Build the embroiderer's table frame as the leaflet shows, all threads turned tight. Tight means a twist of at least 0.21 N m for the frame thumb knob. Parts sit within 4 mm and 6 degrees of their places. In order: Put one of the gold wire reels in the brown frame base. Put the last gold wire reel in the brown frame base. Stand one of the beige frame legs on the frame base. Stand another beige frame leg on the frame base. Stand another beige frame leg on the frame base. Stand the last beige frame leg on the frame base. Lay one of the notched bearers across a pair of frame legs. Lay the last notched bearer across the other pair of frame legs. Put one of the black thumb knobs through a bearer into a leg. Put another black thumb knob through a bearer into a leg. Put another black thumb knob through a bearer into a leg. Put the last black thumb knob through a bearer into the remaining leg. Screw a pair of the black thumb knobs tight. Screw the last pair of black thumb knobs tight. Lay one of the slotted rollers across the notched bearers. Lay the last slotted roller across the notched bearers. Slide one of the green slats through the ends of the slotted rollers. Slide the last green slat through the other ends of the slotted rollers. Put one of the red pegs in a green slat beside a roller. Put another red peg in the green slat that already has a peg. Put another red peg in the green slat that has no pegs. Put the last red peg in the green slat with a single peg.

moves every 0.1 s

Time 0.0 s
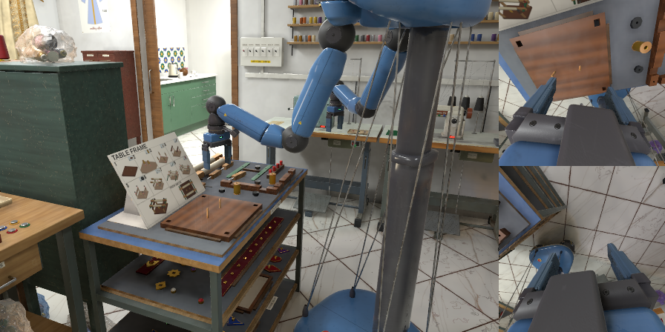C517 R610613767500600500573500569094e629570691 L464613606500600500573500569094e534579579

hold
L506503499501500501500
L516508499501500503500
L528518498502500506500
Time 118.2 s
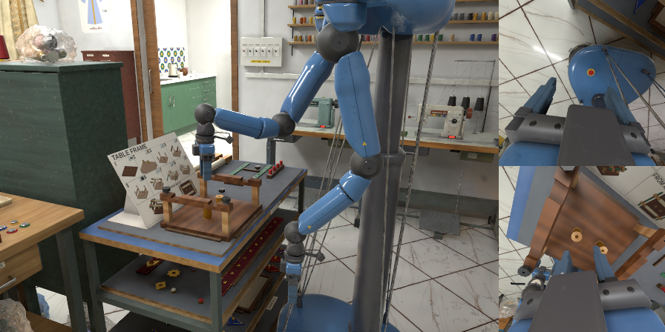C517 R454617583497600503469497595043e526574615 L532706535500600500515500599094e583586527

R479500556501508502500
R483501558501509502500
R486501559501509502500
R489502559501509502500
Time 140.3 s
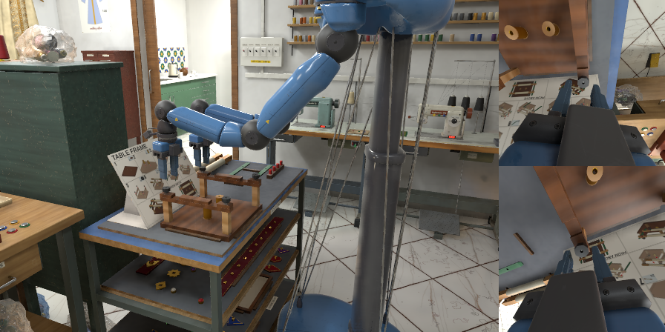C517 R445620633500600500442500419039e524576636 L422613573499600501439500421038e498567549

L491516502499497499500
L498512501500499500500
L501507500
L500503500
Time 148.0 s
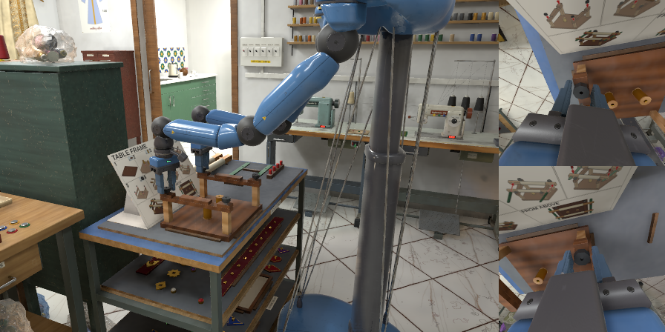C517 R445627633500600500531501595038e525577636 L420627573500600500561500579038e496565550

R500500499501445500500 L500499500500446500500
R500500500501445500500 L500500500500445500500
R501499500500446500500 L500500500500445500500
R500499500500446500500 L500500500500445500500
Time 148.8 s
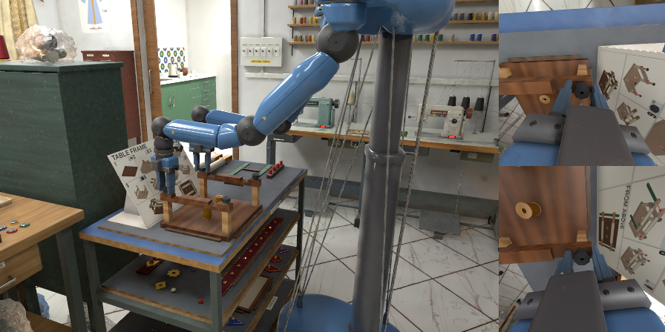C517 R445627633500600500405500530038e525577636 L420627573500600500420500560038e496565550

R500499500501445500500 L500499500500446500500
R500500500501445500500 L500500500500445500500
R500500500500446500500 L500500500500445500500
R500500500500445500500 L500500500500445500500
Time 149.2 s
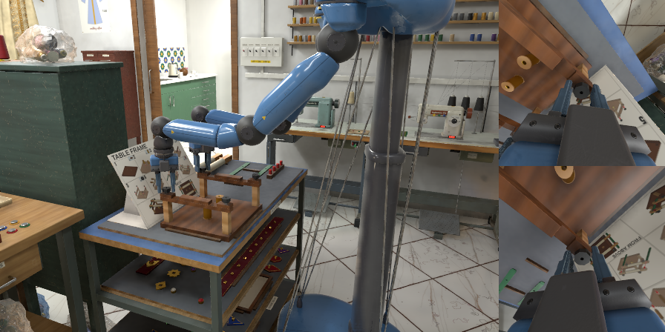C517 R445627633500600500420500440038e525577636 L420627573500600500405500469038e496565550

R500499500500449500500 L501500500500449500500
R501499500500469500500 L501499500500469500500
R500500500500489500500 L500499500500490500500
L500500500
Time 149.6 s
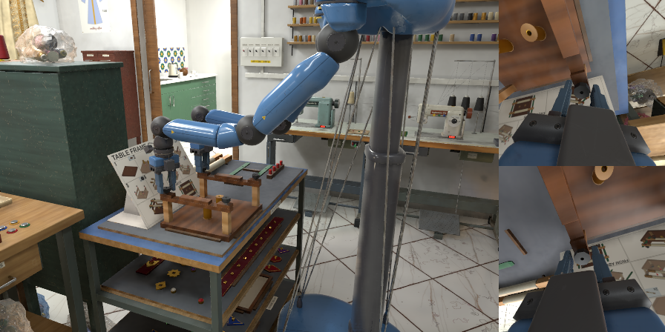C517 R445627633500600500449500414038e525577636 L420626573500600500423500436038e496565550

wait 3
R501499500500500500462 L500499500500500500462
hold
hold
R500500500 L501500500
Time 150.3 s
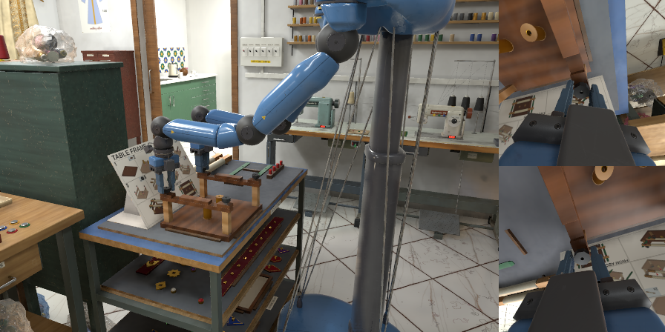C517 R445627633500600500449500414028e525577636 L420626573500600500423500436028e496565550

hold
hold
R500500500500513500500 L500501500500512500500
R500501500500535500500 L500502500500535500500
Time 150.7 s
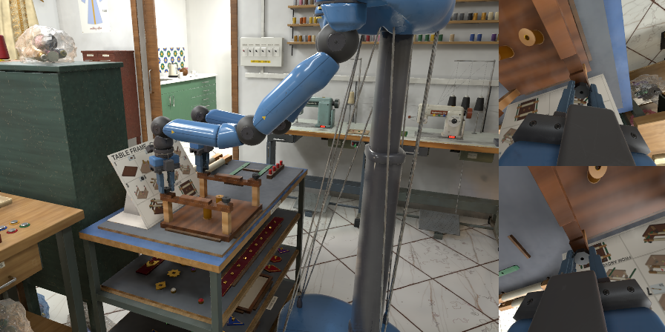C517 R445627633500600500436500423028e525577636 L420627573500600500414500448028e496565550

R500502500500550501500 L500502500500550500500
R500502500500554500500 L500502500500555500500
R500502500500555500500 L500502500500555500500
R500502500500555500500 L500502500500555500500
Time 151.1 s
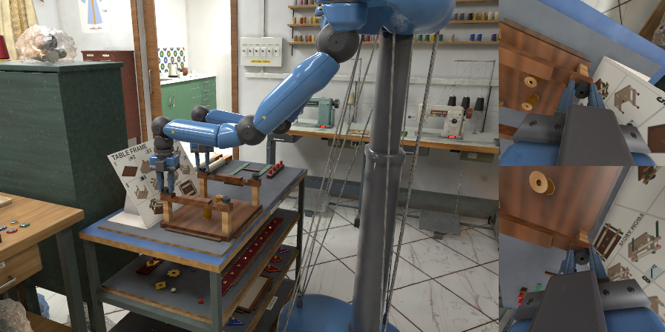C517 R445627633500600500400500495028e525576636 L420627573500600500404500528028e496565550

R500502500500555500500 L500502500500556500500
R500502500500555500500 L500502500500556500500
R500502500500555500500 L500502500500555500500
R500502500500555500500 L500502500500555500500
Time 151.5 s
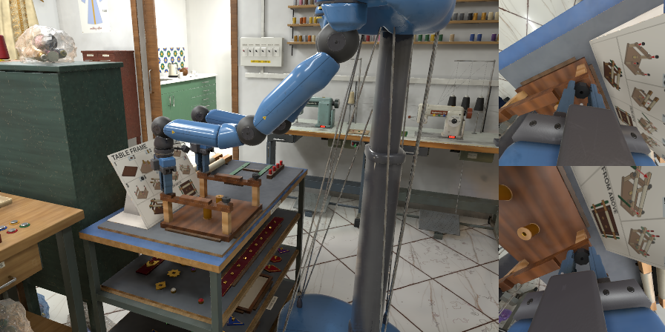C517 R445627633500600500430500572028e525577636 L420627573500600500457500590028e496565550

R500502500500555500500 L500502500500556500500
R500502500500555500500 L500502500500556500500
R500502500500555500500 L500502500500556500500
R500501500500555500500 L500502500500556500500
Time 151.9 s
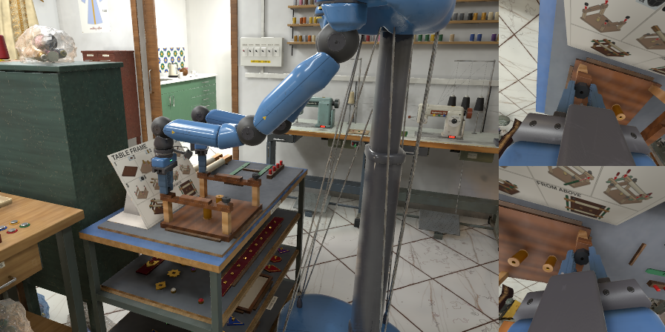C517 R445627633500600500508500600028e525577636 L420627573500600500540500592028e496565550

R500501501500555500500 L500502500500555500500
R500501500500555500500 L500502500500555500500
R500501500500555500500 L500502500500556500500
R500501500500554500500 L500502500500556500500
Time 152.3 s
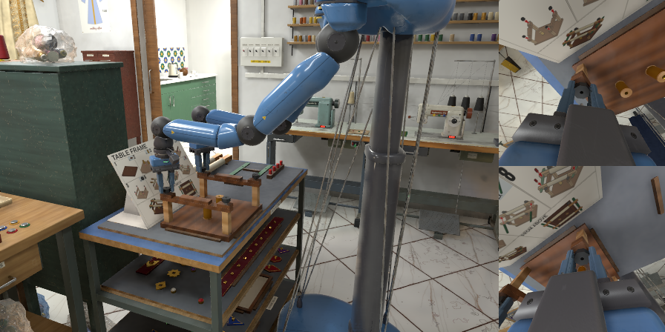C517 R445627633500600500580501560028e525577636 L420627573500600500595500531028e496565549

R500501500500555500500 L500501500500555500500
R500501500500555499500 L500501500500555500500
R500501500500555499500 L500501500500556500500
R500501500500555500500 L500501500500556500500
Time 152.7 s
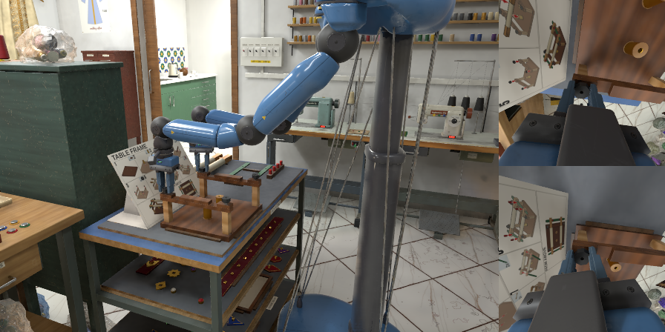C517 R445627633500600500598500480028e525577636 L420627573500600500586500449028e496565550

R500501500500555500500 L500501500500555500500
R500501500500555500500 L501501500500554501500
R500501500500555500500 L501501500500555501500
R500501500500555500500 L500501500500555500500
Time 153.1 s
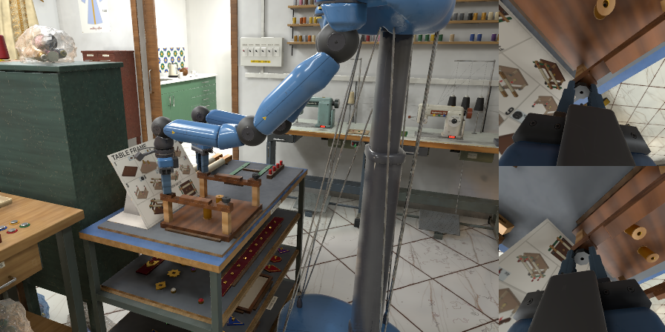C517 R445627633500600500550500414028e525577636 L420627573500600500519500402028e496566549

R500501500500542500500 L500501500500542500500
R500501500500520500500 L500501500500520500500
hold
hold
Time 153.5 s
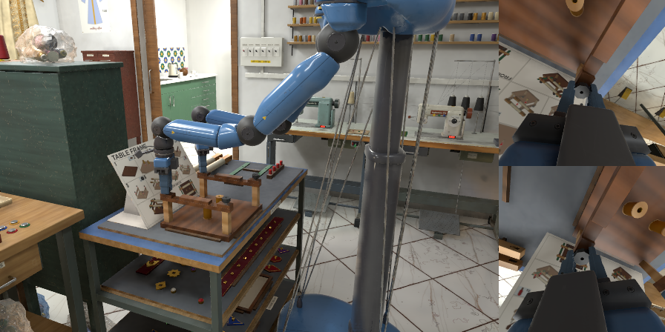C517 R445627633500600500524500403028e525577636 L420627573500600500491500400028e496565549

R500501500500499500510 L500501500500500500510
hold
hold
hold
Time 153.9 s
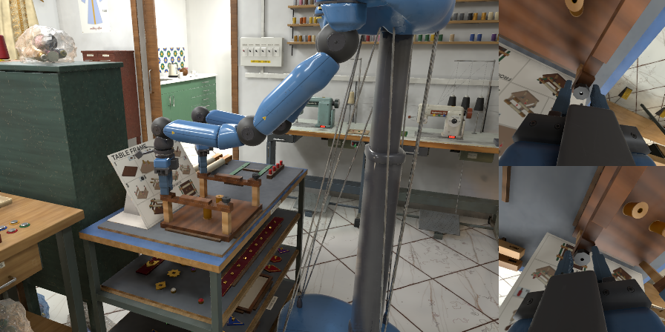C517 R445627633500600500524500403038e525577636 L420627573500600500491500400038e496565549

R500499500500496500500 L500500500500496500500
R500498500500477500500 L500498500500476500500
R500498500500456500500 L500497500500455500500
R500498500500447500500 L500498500500447500500
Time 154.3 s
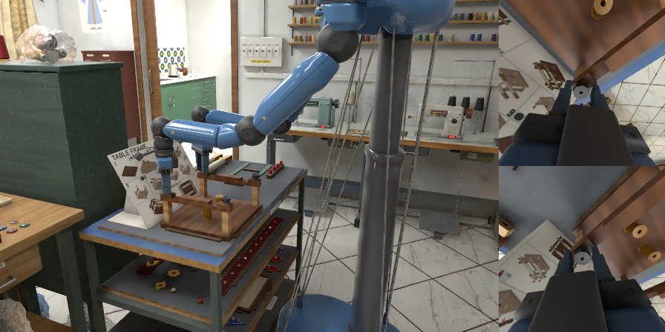C517 R445627633500600500557500417038e525577636 L420627573500600500526500404038e496565550

R500499500500445500500 L500499500500446500500
R500500500500445500500 L500500500500445500500
R501500500500445500500 L500500500500445500500
R501500500500445500500 L500500500500445500500
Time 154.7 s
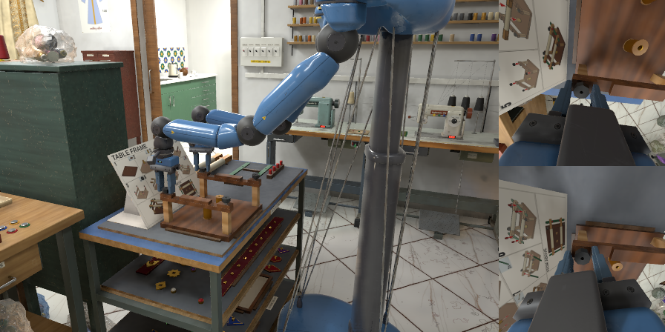C517 R445627633499600500600501498038e525577636 L420627573500600500594500465038e496565550

R500500500500445499500 L500499500500445500500
R500500500500445499500 L501499500500445500500
R500499500500445500500 L501500500500445500500
R500499500500445500500 L500500500500445500500
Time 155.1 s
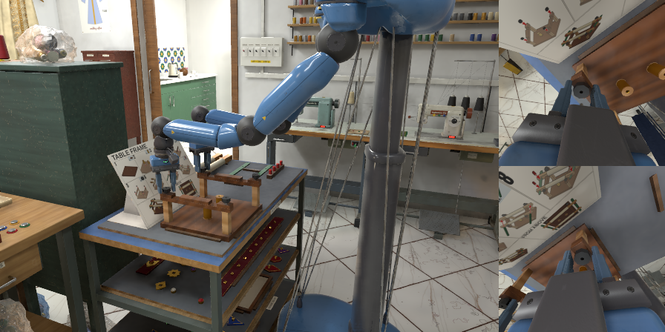C517 R445627633500600500568500574038e525577636 L420627573500600500588500547038e496565550

R500500500500445500500 L500500500500445500500
R501500500500445500500 L500500500500445500500
R501500500500446500500 L500500500500445500500
R500499500500445500500 L500499500501445500500
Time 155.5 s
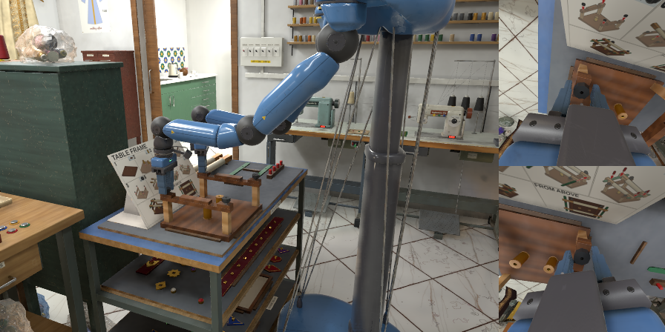C517 R445627633500600500490500600038e525577636 L420627573500600500523500597038e496565550

R500500500500445500500 L501499500501446500500
R500500500500445500500 L501500500500445500500
R500500500500445500500 L500500500500445500500
R500499500500445500500 L500499500500445500500
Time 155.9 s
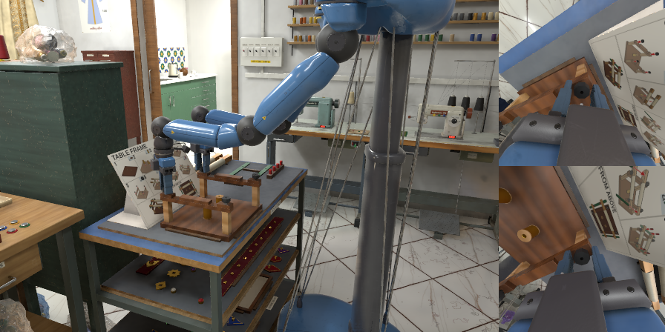C517 R445627633500600500419500558038e525577636 L420627573500600500443500582038e496565550

R500499500500445500500 L500499500500445500500
R500500500500445500500 L500500501500445500500
R501500500500446500500 L500500500500445500500
R501499500500445500500 L500500500500445500500
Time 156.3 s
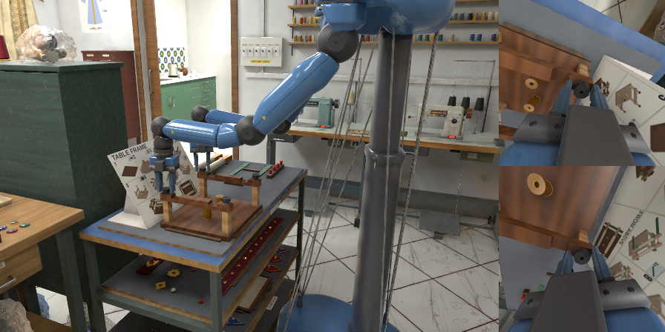C517 R445627633500600500402500478038e525577636 L420627573500600500401500511038e496565550

R500500500500445500500 L501500500500445500500
R500500499500445501500 L501499500500445500500
R500499499500449501500 L500500500500449500500
R501499500500469500500 L500500500500469500500
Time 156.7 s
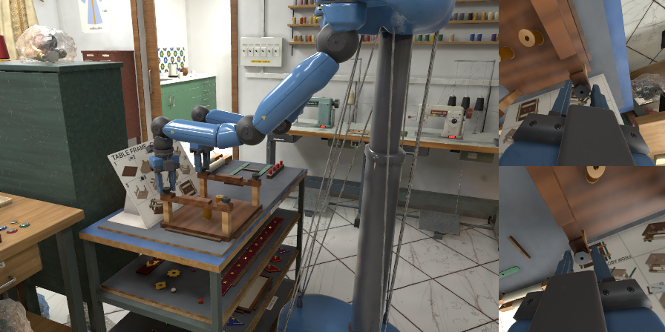C517 R445627633500600500445500416038e525577636 L420627573500600500421500439038e496565550

R500500500500489500500 L501499500500490500500
R500500500
L500500500
hold
R500500500500501500462 L500500500500500500462
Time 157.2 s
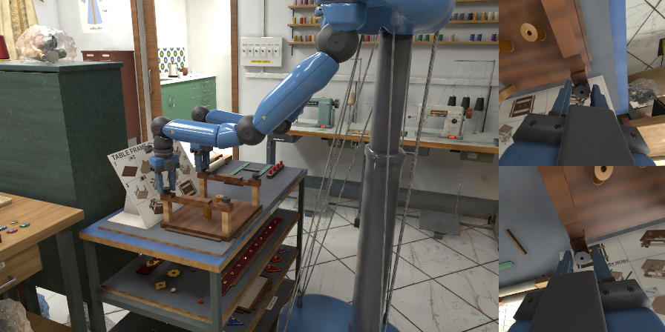C517 R445627633500600500449500414038e525577636 L420627573500600500423500436038e496565550

hold
hold
hold
hold
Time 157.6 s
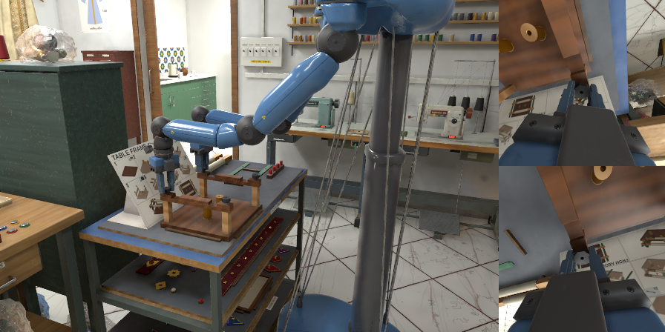C517 R445627633500600500448500414028e525577636 L420627573500600500423500436028e496565550

hold
R501500500500503500500 L500499500500504501500
R501500500500523500500 L500500500500523501500
R501501500500544500500 L500501500500544500500
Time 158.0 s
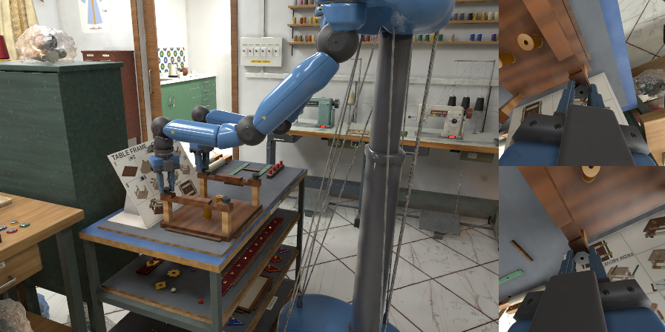C517 R445627633499600500429500430028e525577636 L420627573500600500410500457028e496565550

R500501500500553500500 L500501500500553500500
R500501500500555499500 L500501500500555500500
R500501500500555499500 L500501500500555500500
R500501500500555500500 L500501500500555500500
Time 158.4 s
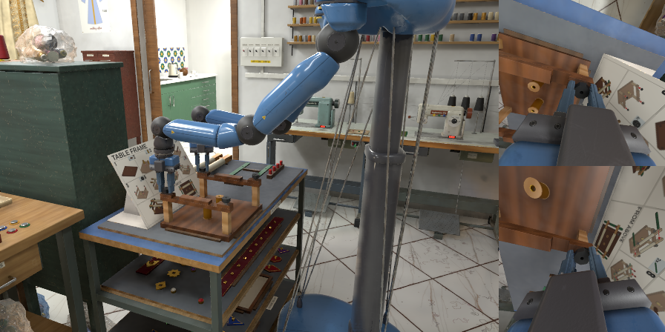C517 R445627633500600500400500506028e525577636 L420627573500600500408500538028e496565550

R500501500500555500500 L500501500500555500500
R500501500500555500500 L500501500501555500500
R500501500499555500500 L500501500501555500500
R500501500499555500500 L500501500500555500500
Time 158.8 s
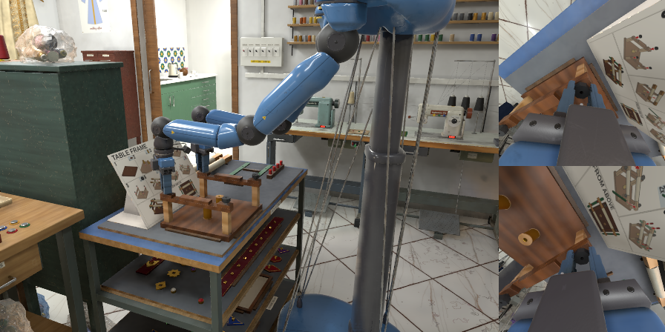C517 R445627633500600500438500579028e525577636 L420627573500600500468500595028e496565550

R500501500500555500500 L500501500500555500500
R500501500500555500500 L500501500500555500500
R499501500500555500500 L500501500500555500500
R499501500500555500500 L500501500500555500500
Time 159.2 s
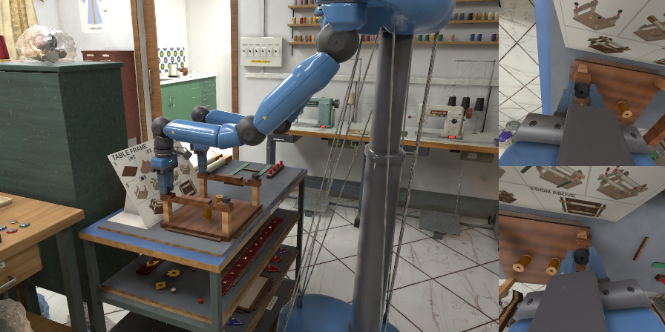C517 R445627633500600500518500598028e525577636 L420627573500600500550500587028e496565550

R500501500500555501500 L500501500500555500500
R500501500500555501500 L500501500500555500500
R499501500500555500500 L500501500500555500500
R499501501500555500500 L500501500500555500500
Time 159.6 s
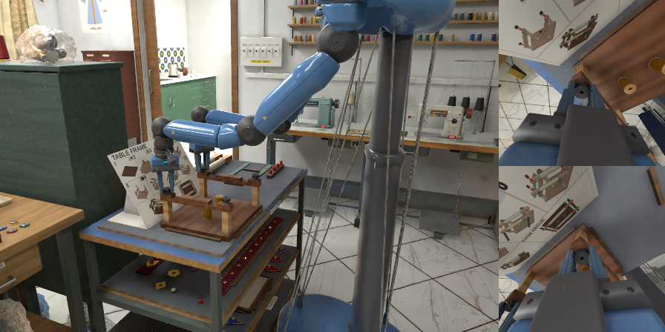C517 R445627633501600500586499552028e524576636 L420627573499600500598500521028e496565549

R500501501500555501500 L500501500500555500500
R500501501500555501500 L500501500499555500500
R499501500500555500500 L500501500499555500500
R499501500500555500500 L500501500500555500500
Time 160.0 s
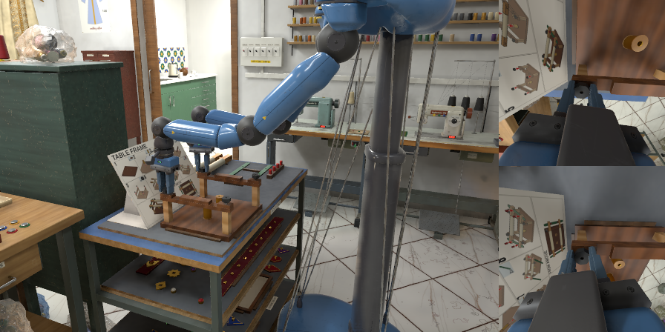C517 R445627633500600500596499470028e525577636 L420627573500600500580500440028e496565550

R500501500501555500500 L500501500500555500500
R500501501501555500500 L500500500499555500500
R500501501500555500500 L500500500499555500500
R500501501500551500500 L500500500500551500500
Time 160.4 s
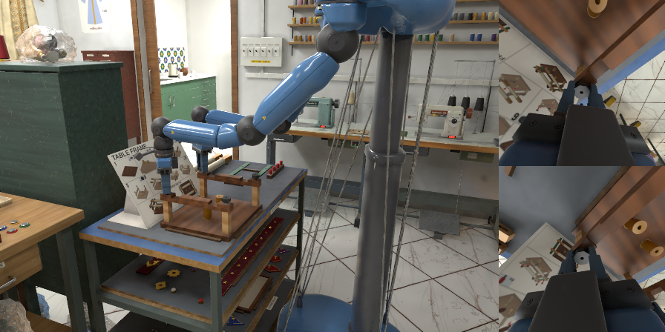C517 R445627633500600499542499409028e525577636 L420627573500600500509500400028e496565550

R500501500501532500500 L500500500500531500500
hold
L500500500500502500500
hold
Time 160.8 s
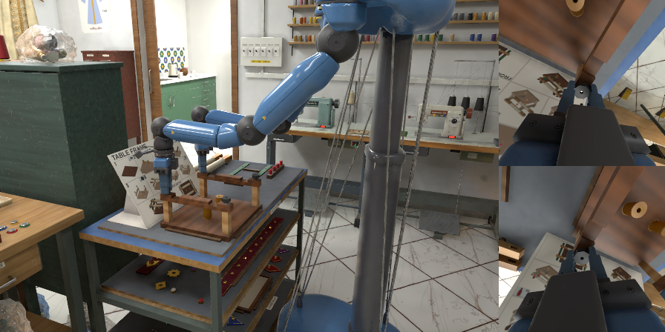C517 R445627633500600500524500403028e525577636 L420627573500600500491500400028e496565550

hold
R501501501500500500510 L500500500500500500510
hold
hold
R500500500
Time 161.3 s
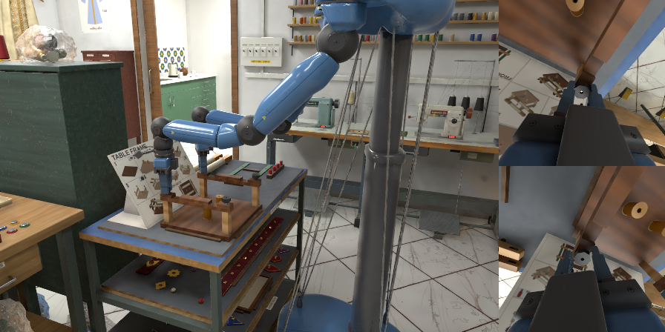C517 R445627633500600500524500403038e525577636 L420627573500600500491500400028e496565549

hold
hold
R500499500500496500500 L501500500500496500500
R500498500500476500500 L501499500500476500500
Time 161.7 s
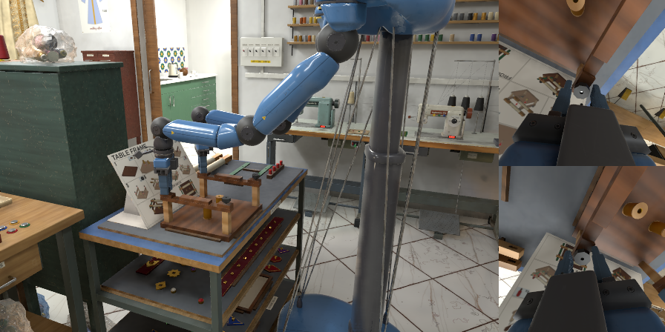C517 R445627633500600500527500404038e525577636 L420627573500600500493500400038e496565549

R500498500500455500500 L500498500500456500500
R500499500500447500500 L500498500500447500500
R500499500500446500500 L500499500500445500500
R500499500500445500500 L500500500500445500500
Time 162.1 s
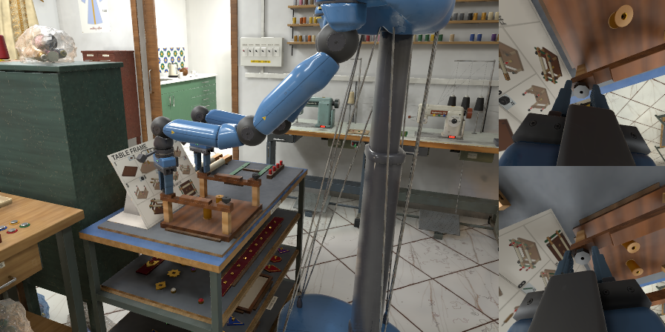C517 R445627633500600500585500448038e525577636 L420627573500600500564500423038e496565549

R500500500500445500500 L500500500500445500500
R500500500500445500500 L500499500500445500500
R501500500500445500500 L500499500500446500500
R501499500500445500500 L501500500500446500500
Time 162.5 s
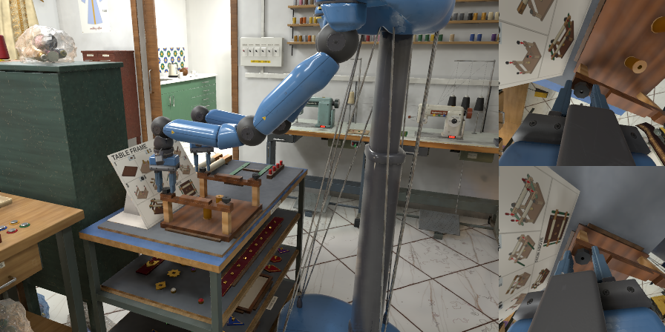C517 R445627633500600500598500519038e525577636 L420627573500600500599500486038e496565550

R500499500500445500500 L501500500500445500500
R500500500500446500500 L500500500500445500500
R500500500500446500500 L500499500500445500500
R500500500500445500500 L500499500501445500500
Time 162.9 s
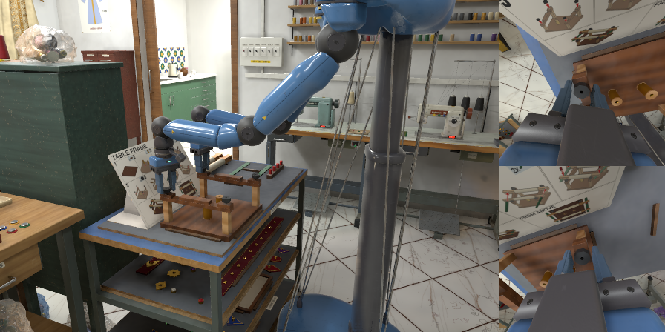C517 R445627633500600500542500591038e525577636 L420627573500600500569501572038e496565550

R500500500500445500500 L500500500501445500500
R501500500500445500500 L500500500500445500500
R501499500500445500500 L500499500500445500500
R500499500500445500500 L501499500500446500500
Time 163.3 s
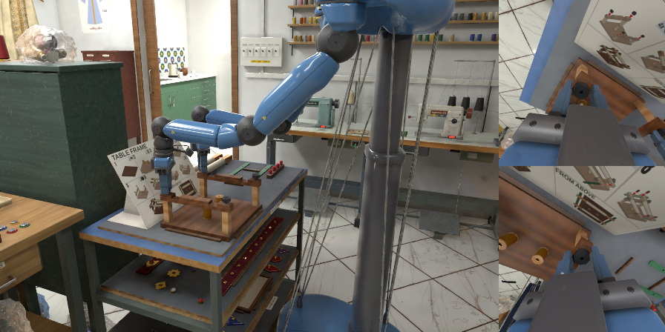C517 R445627633500600500459500591038e525577636 L420627573500600500491500600038e496565550

R500500500500445500500 L501500500500445500500
R500500500500445500500 L500500500501445500500
R500500500500446500500 L500500500501445500500
R500499500501445500500 L500500500500445500500
